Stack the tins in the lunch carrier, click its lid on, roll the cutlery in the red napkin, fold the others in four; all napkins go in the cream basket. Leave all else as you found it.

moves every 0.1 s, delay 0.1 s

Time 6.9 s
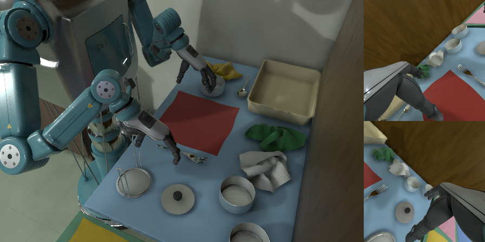C544 R481646372500600500591500459096t515488623i521606624m504606625e400636361 L508645444500600500409500541096t515512623i521394624m504394625e471649502

hold
B505500500
B518500500
B532500500
B537500500
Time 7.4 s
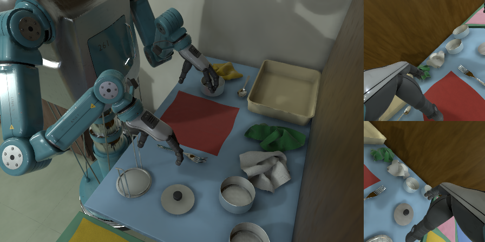C544 R487646370500600500591500459096t515488623i521606624m504606625e406636358 L514645442500600500409500541096t515512623i521394624m504394625e477649499

B530500500
B515500500
hold
hold
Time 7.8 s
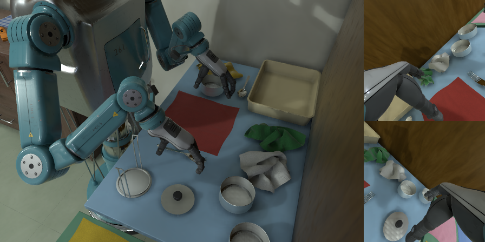C544 R496647366500600500591500459096t515488623i521606624m504606625e414636354 L523646438500600500409500541096t515512623i521394624m504394625e485649496

hold
hold
hold
hold
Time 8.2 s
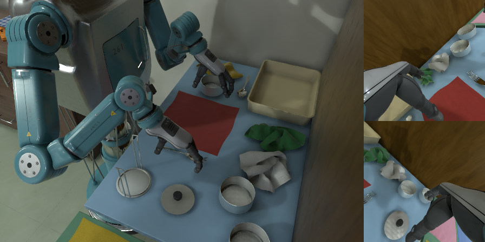C544 R495646366500600500591500459096t515488623i521606624m504606625e414636355 L522645438500600500409500541096t515512623i521394624m504394625e485649496

hold
hold
Rt500499500i500501500
Rt500494498i500507497m500504498
Rt500486493i500516491m500512493
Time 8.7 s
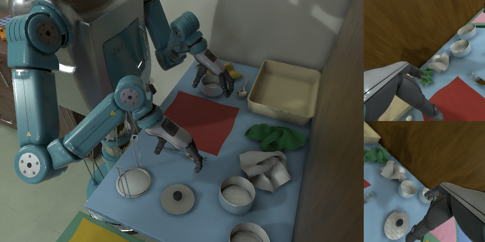C544 R495646366500600500591500459096t515487623i521606624m504606625e414636355 L522645438500600500409500541096t515512623i521394624m504394625e485649496

Rt500480488i500520487m500517489
Rt502481486i500519487m500517488
Rt502488489i500513489m500512490
Rt499495494i500506493m500508493
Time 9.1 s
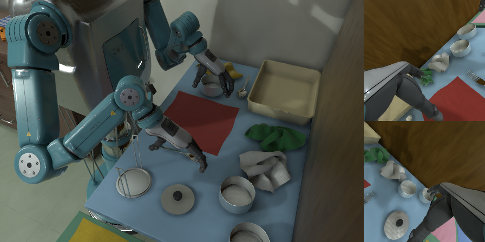C544 R495646366500600500591500459096t516467610i521626612m504624614e414636355 L522645438500600500409500541096t515512623i521394624m504394625e485649496

Rt497498498
Rt499499499
R501501499
R504502496t501500499
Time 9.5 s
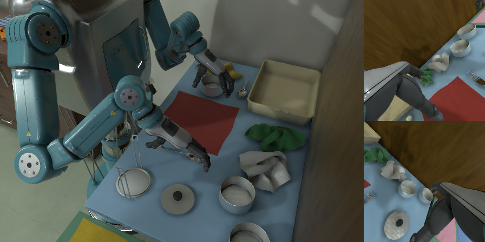C544 R495646366500600500591500459096t514464607i521629607m504630609e414636355 L522645438500600500409500541096t515512623i521394624m504394625e485649496

R510505492500501500500
R517508487500502500500
R522511481500502500500
R526514477500502500500
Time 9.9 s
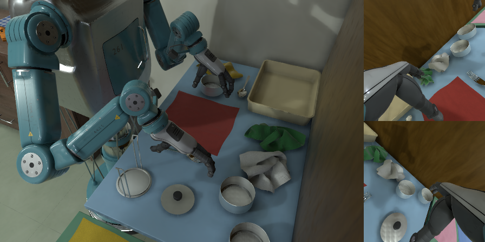C544 R499649363500600500591500458096t515464606i521630607m504630608e416636355 L522645438500600500409500541096t515512623i521394624m504394625e485649496

R529515475500502500500
R530515475500503499500
R530515475499503499500
R530515475499503499500
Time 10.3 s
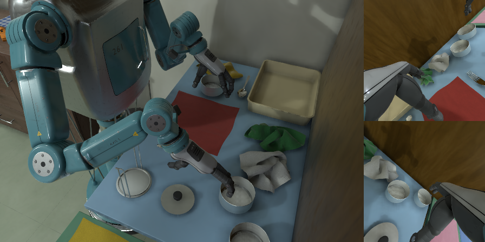C544 R511655352499600501589501455096t515464606i521630607m504630608e423635355 L522645438500600500409500541096t515512623i521394624m504394625e485649496

R530515474499503499500
R530515474500503500500
R530515475500502500500
R530515475499502499500
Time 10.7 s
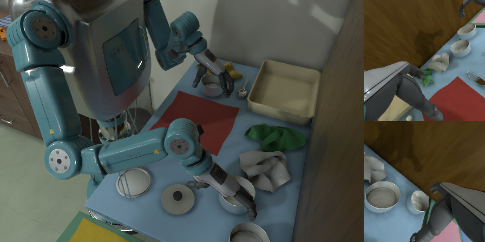C544 R524661341499600500587501451096t515464606i521630607m504630608e433633357 L522645438500600500409500541096t515512623i521394624m504394625e485649496

R528514476499503499500
R526512478
R521510483500502499500
R514507489
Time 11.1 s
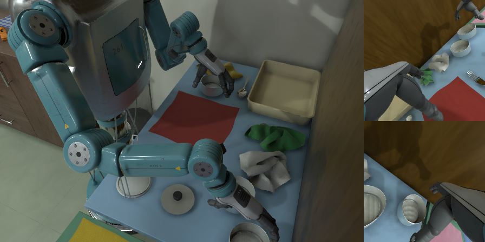C544 R537668330499600500585501448096t515464606i521630607m504630608e447627359 L522645438500600500409500541096t515512623i521394624m504394625e485649496

R508504493
hold
hold
hold
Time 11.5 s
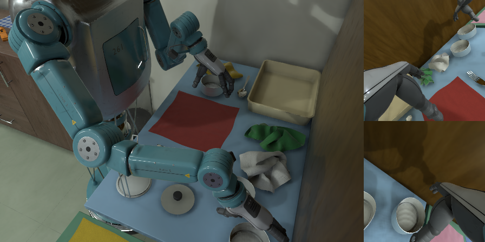C544 R540669328500600500585500447096t515464606i521630607m504630608e449626360 L522645438500600500409500541096t515512623i521394624m504394625e485649496

R501504499t500501501i500499501m500499500
R502509499t500505504i500496502m500498501
R504515499499501500500t500504505i500495504m500495504
R504520498t500504504i500496504m500496504
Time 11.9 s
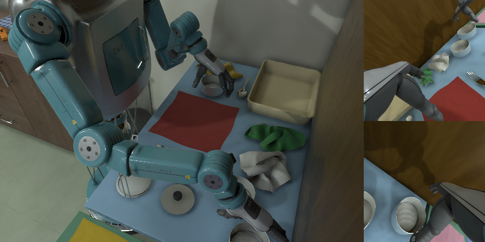C544 R540671328500600500585500447096t515465607i521628608m504629609e450626360 L522645438500600500409500541096t515512623i521394624m504394625e485649496

R504522498t500502503m500496504
R502521499t500503502i500496503m500496504
R501519500t500503502i500495504m500495504
R500518500t500503502i500495504
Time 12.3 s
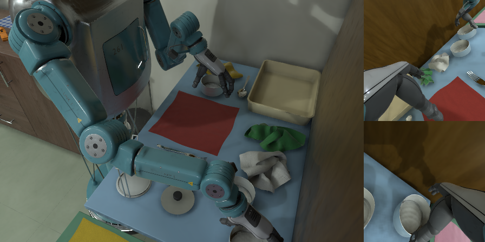C544 R542680327500600500584500446096t515469612i521624612m504624614e452626363 L522645438500600500409500541096t515512623i521394624m504394625e485649496

R500513500t500503502m500497502
R500508500
R500504500t500502501i500498501
Rt500504502i500495502m500497501
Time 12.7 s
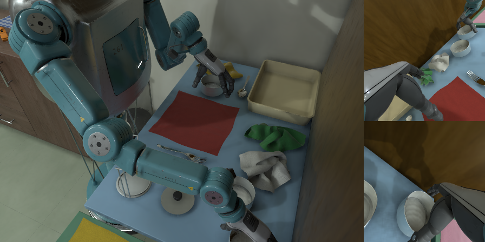C544 R542686327500600500584500446096t515473614i521619616m504620617e454626364 L522645438500600500409500541096t515512623i521394624m504394625e485649496

Rt500499500i500500499m500500501
Rt500499500i500502499m500501500
Rt500500501i500500501m500499502
Rt500505502m500495503
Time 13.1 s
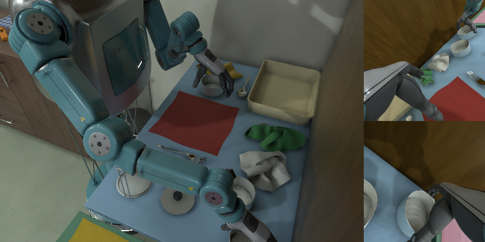C544 R542686327500600500584500446096t515474616i521619616m504619618e454626364 L522645438500600500409500541096t515512623i521394624m504394625e485649496

Rt500505503i500495504m500494504
Rt500505503i500495504m500494504
Rt500503502i500494504m500495503
Rt500502501i500492504m500494503
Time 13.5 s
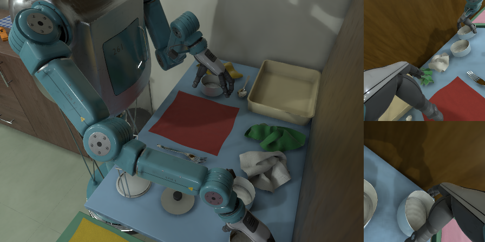C544 R542686327500600500584500446096t515479619i521614620m504613622e454626364 L522645438500600500409500541096t515512623i521394624m504394625e485649496

Rt500502501i500491504m500494503
Rt500502501i500493503m500495502
Rt500504502i500499500m500495501
R500500500t500505503m500495500
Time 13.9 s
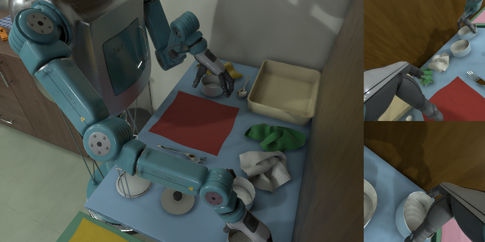C544 R542686327500600499584500446096t515482620i521606624m504606625e454626364 L522645438500600500409500541096t515512623i521394624m504394625e485649496

Rt500501500m500495500
Rm500495500
Rt500501500m500494500
Rm500495500
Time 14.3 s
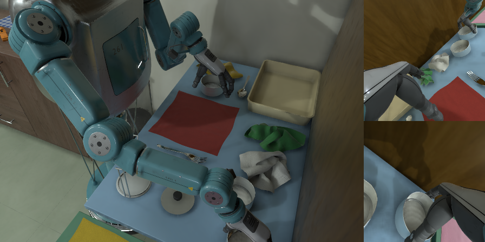C544 R542686327500600500584500446096t515482620i521606624m504600625e454626364 L522645438500600500409500541096t515512623i521394624m504394625e485649496

Rm500495500
Rt500503501i500499500m500499500
Rt500510503i500494502m500498500
Rt500517505i500490503m500495501
Rt500521505i500487503m500493500
Rt500519504m500492500
hold
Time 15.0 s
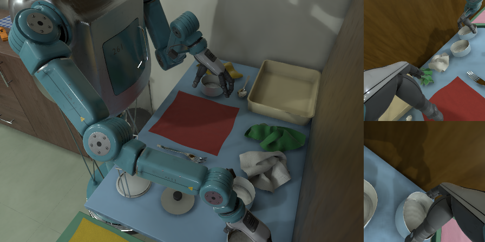C544 R542686327500600500584500446096t515485622i521602625m504598625e454626364 L522645438500600500409500541096t515512623i521394624m504394625e485649496

Rm500490500
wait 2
R501500500t499514503
R500498500
R500495500
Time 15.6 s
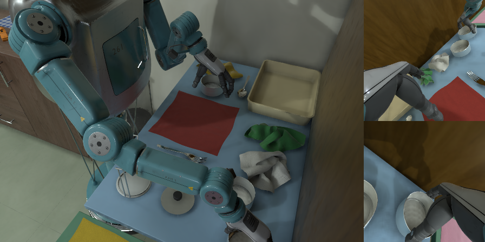C544 R542686327500600500584500446096t515486622i521603625m504599625e454626364 L522645438500600500409500541096t515512623i521394624m504394625e485649496

R500491500
R499485500
R497480501
R495476502
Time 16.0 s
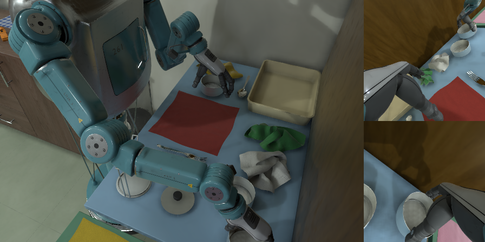C544 R541681327500600500584500446096t515487622i521602625m504600625e452627363 L522645438500600500409500541096t515512623i521394624m504394625e485649496

R493472503
R493472504
R493474503
R495480502501499500500
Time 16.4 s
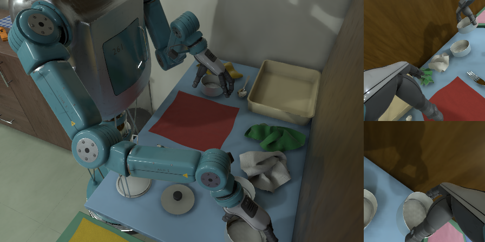C544 R538668329500600499584499446096t516487622i521603625m504600625e447627360 L522645438500600500409500541096t515512623i521394624m504394625e485649496

R497487501
R499494501500500500500
Rt498513502m501487500
hold
